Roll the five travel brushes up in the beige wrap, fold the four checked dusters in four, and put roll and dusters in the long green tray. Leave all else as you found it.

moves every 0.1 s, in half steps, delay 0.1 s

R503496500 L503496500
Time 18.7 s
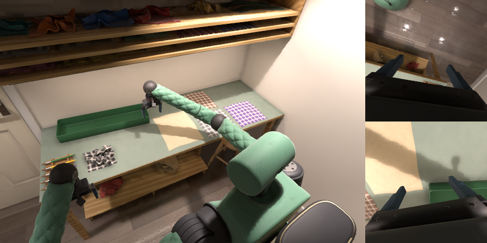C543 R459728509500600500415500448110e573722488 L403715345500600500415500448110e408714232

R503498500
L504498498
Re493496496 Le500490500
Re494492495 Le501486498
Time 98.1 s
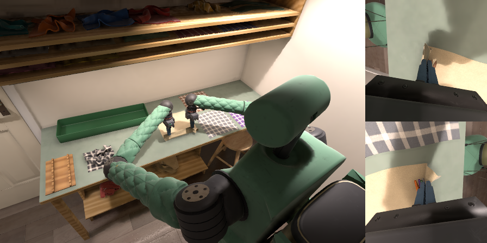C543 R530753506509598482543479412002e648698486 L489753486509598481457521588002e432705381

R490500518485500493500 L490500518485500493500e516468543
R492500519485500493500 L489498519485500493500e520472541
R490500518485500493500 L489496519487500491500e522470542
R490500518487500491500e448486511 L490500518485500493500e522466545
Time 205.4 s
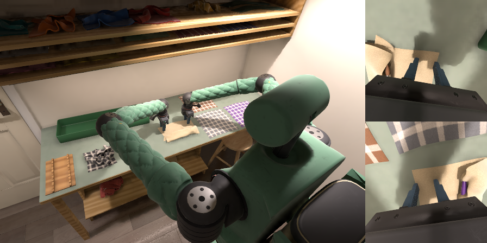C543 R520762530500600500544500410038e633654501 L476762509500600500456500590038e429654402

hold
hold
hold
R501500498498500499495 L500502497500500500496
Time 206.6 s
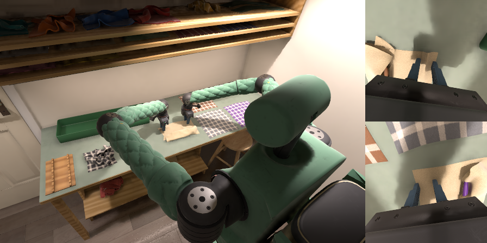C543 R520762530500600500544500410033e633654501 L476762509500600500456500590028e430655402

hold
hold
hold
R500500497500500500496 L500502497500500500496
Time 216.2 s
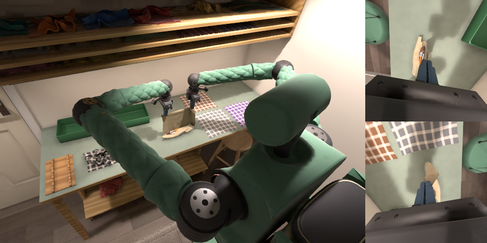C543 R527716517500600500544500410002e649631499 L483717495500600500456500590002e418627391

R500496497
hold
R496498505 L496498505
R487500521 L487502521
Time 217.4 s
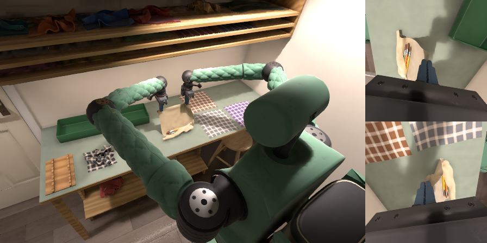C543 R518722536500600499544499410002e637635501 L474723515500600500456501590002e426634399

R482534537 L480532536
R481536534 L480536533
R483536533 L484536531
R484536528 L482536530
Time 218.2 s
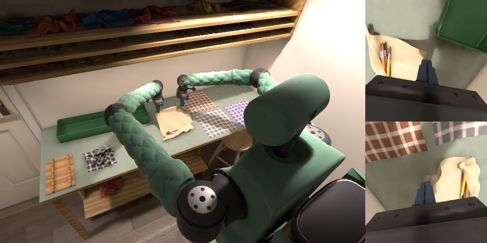C543 R510740551500600499544499410002e623645502 L466740530500600500456501590002e437647409

R487542521e448542493 L487542521
R492546519e446546493 L490546518
R490542518 L489542516
R490542515 L491544513
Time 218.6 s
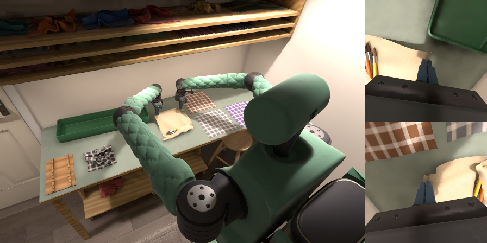C543 R508750556500600499544499410002e616651501 L464751535500600500456501590002e444654414

R491540513 L490538512
R492534512 L494536510
R496526507 L495526506
R499510502 L498510499
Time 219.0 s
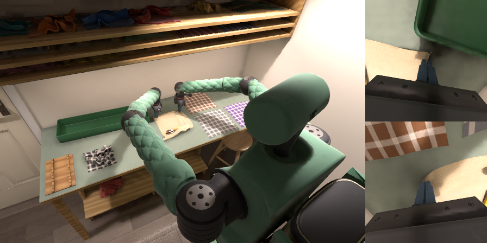C543 R506760560500600500544500410002e610658500 L462760538500600500456500590002e451662417

hold
L500494497
hold
hold
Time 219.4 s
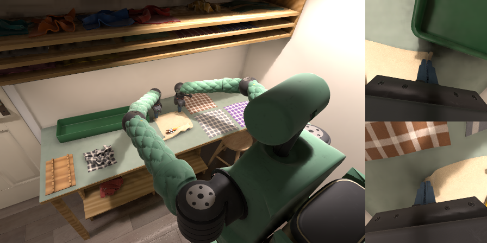C543 R506760560500600500544500410002e610659499 L462761539500600500456500590002e452663417

R500496497500500500514 L498496496500500500514
R498496499500500500510 L498496496500500500510
hold
hold
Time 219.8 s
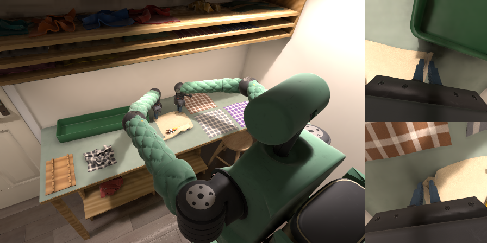C543 R506761560500600500544500410012e609659499 L462761539500600500456500590014e452663417

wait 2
R500496497500500500512 L500496497500500500512
L498496499
R498494499 L498492499
R499484502 L498482499
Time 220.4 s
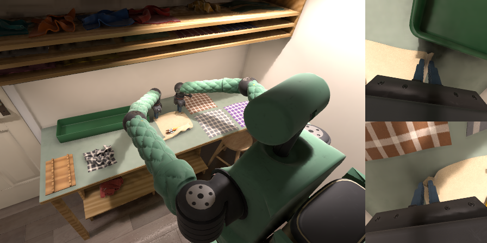C543 R506761560500600500544500410022e609659499 L462761539500600500456501590015e453664418

R497472503e473500495 L497472500
R497464503 L497466500
R497464500 L497466500
R498478499 L498478499
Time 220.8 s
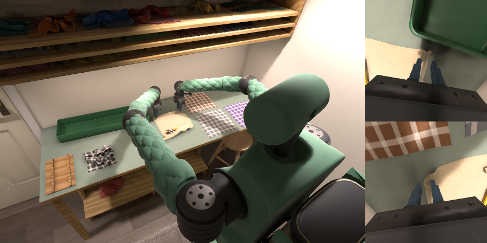C543 R505756561500600500544500410024e609656500 L461756540500600500456500590024e452661418

hold
hold
hold
R510484482 L516484485e518500510
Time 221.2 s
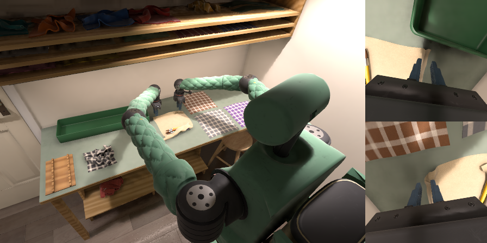C543 R505754562500600500544500410024e609655500 L461754540500600500456500590024e452660418

R520472467 L530472471
R527462460 L540462463
R529462454 L546462458
R530464452e530486502 L546462458
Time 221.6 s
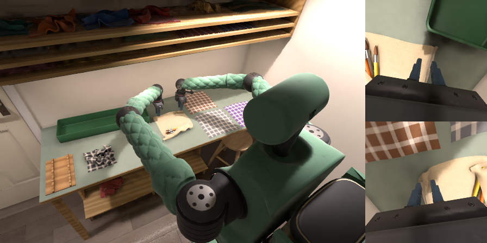C543 R508749556500600500544500410024e617652501 L467750535500600500456500590024e446654415

R530468452e524488502 L546470458
R530476449e526494501 L544476458
R533482449e530498499 L539482457
R534484445e530498499 L538486456
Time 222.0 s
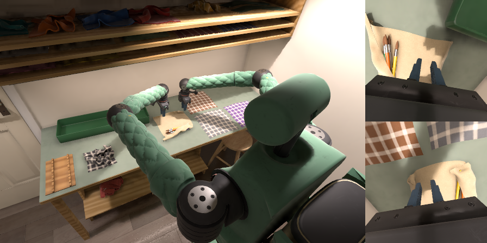C543 R515743545500600500544500410024e628646502 L477744526500600500456500590024e439648410

R535488441e528500498 L535486456e494496495
R536492436e531504498 L533490455e497498497
R536490436e528502498 L533492455
R536492439 L532494456
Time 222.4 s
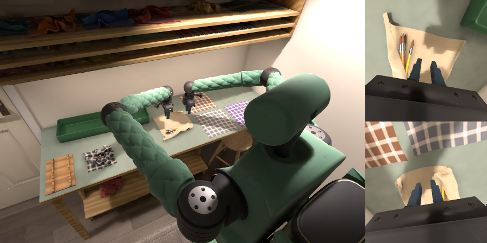C543 R523741533500600500544500410024e639643501 L485741517500600500456500590024e434644407

R534492442 L528492461
R529492448 L524490466e502502501
R522496459 L519496472e506500505
R511496475 L511496484e509506508
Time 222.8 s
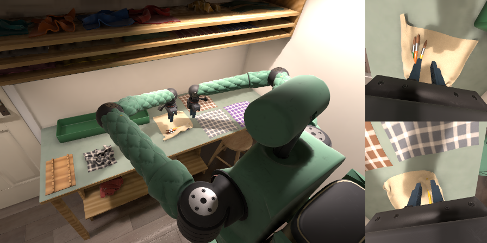C543 R530740521500600500544500410024e648642500 L491740509500600500456500590024e431642404

Le511514509
R500498497
hold
R498498499500500500492 L498500496
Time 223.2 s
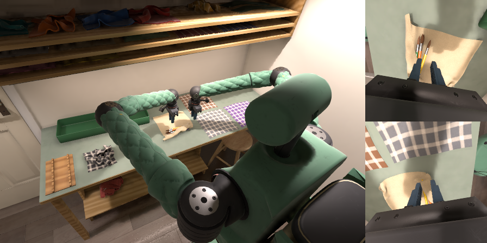C543 R532740518500600500544500410024e650641499 L493740507500600500456500590024e431641404

R491510508 L498512496500502500500
R480526517500500500485 L498526499500506500496
R472538523 L496538502500506500500
R468542525501500498493 L496542502502506501500
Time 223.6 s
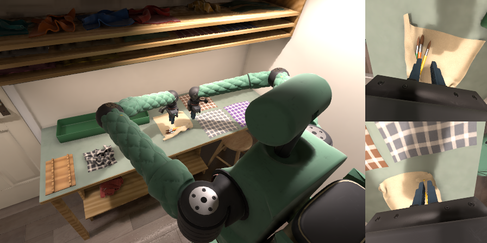C543 R530743520500600499544499410007e647643500 L492744507500600499458501591020e431643405

R476542519 L497540500502506501500
R484536513502500501500 L498536499500506500500
R492532506 L500530497
R497528500e473522501 L503526497e518528510
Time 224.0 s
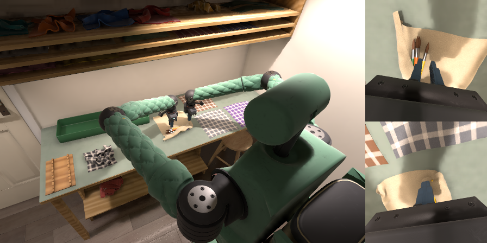C543 R524753525500600499544499410000e640649500 L491753508500600499462501592020e433650406

R500524497 L500522497e520524514
R500522497 L500522497
R500520497 L500520497
R500516497 L498514499
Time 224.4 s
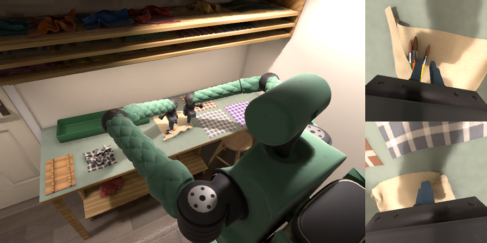C543 R524760526500600500544500410000e638652500 L492759508500600499462501593020e434653406

L497506497
R500500497 L500500497
hold
hold
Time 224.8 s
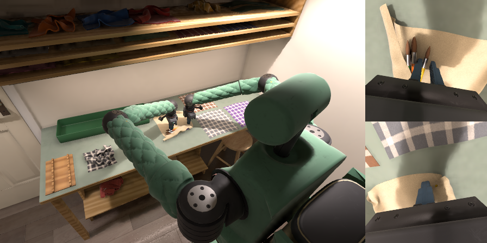C543 R524762526500600500544500410000e637653500 L492762508500600499462501593020e435654406

L498498496500500500489
hold
hold
hold
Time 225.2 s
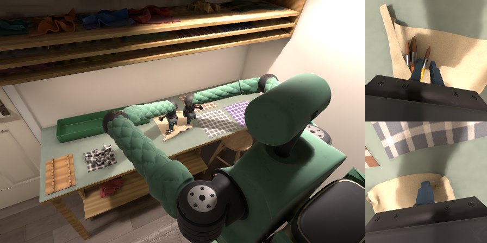C543 R524762526500600500544500410000e637653500 L492762508500600499462501593019e435654406

hold
hold
hold
hold
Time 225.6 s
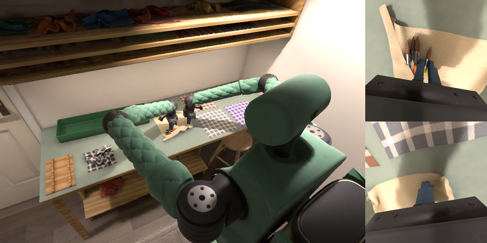C543 R524762526500600500544500410000e637653500 L492762508500600499462501593011e435654406

L495496496
L490494494
L485494493
L485496493
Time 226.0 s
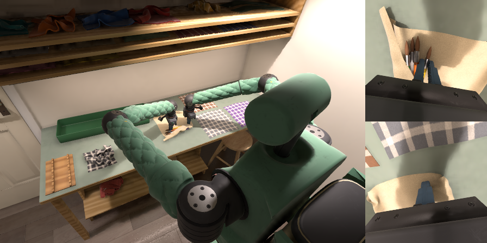C543 R524762526500600500544500410000e637653500 L491762507500600499462501593011e434654406

L487496491
L487496491
L487496491
L488496492
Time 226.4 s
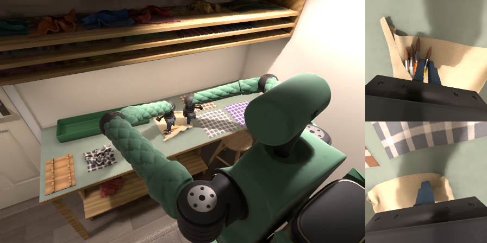C543 R524762526500600500544500410000e637653500 L487762506500600499462501593011e432654404

hold
hold
hold
hold
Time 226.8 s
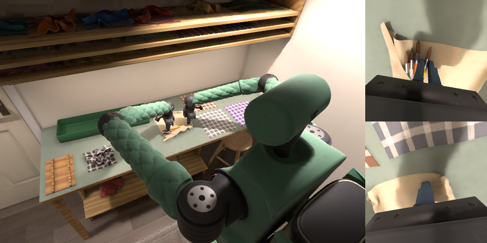C543 R524762526500600500544500410000e637653500 L486761506500600499462501593011e431654403

hold
R502496494
R506496490
R508496488
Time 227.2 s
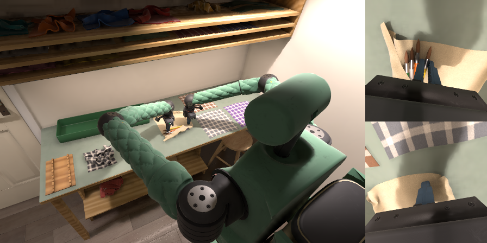C543 R524762525500600500544500410000e637653500 L486762506500600499462501593011e431654403

R506494490
R505490491
R502484491
R499476492
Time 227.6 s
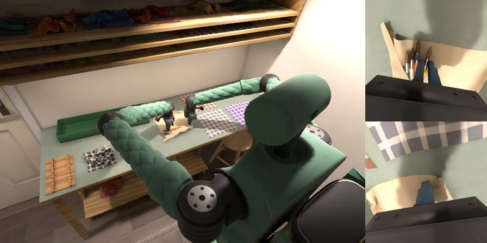C543 R526761523500600500544500410000e639653500 L486761506500600499462501593011e431654403

R499472489
R500470487e490490502
R500468484
R500468484
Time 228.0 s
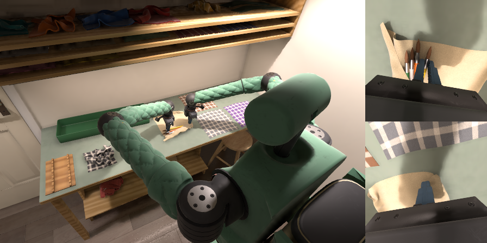C543 R526757522500600500544500410000e641650500 L486762506500600499462501593011e431654403

R500472484
R501482490
hold
hold
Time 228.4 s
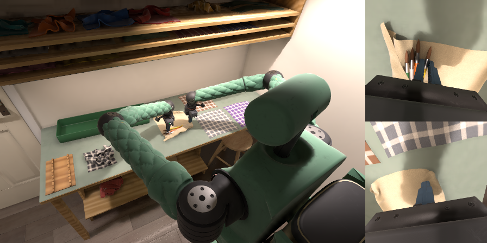C543 R526751519500600500544500410000e642647500 L486761506500600499462501593011e431654403

hold
hold
hold
hold
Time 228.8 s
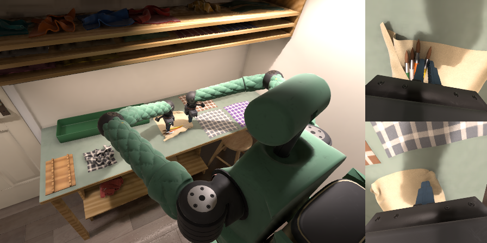C543 R526751519500600500544500410000e642647500 L486762506500600499462501593011e431654403

hold
hold
hold
hold
